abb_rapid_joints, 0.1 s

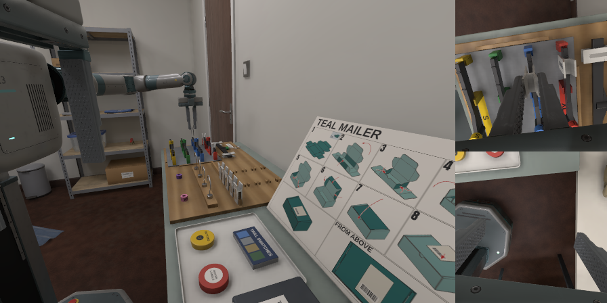R joints -17 128 20 120 122 -71 37, 456 -392 277, 0 0 -100, 0 -100 0, 128. L joints 89 86 -85 96 -90 93 -65, 475 635 137, 0 0 -100, 97 24 0, 19. Torso joints 708. Base. Camera 612 -589 352, 5 96 -29, 100 -6 -3
T_ROB_R: MoveAbsJ [-16.9,128.3,19.7,120.4,122.0,-71.4,37.5], vmax, fine, tool0;
T_ROB_R: g_MoveTo 128.0;
T_ROB_L: MoveAbsJ [88.9,85.6,-85.2,96.4,-89.9,93.4,-65.4], vmax, fine, tool0;
T_ROB_L: g_MoveTo 19.3;
Set_torso [708.5];
Set_base [0.0,0.0,0.0];

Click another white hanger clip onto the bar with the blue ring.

T_ROB_L: MoveAbsJ [88.6,85.6,-85.4,96.4,-90.0,92.9,-65.4], vmax, fine, tool0;
T_ROB_L: g_MoveTo 0.3;
Set_base [0.0,-0.1,0.0];
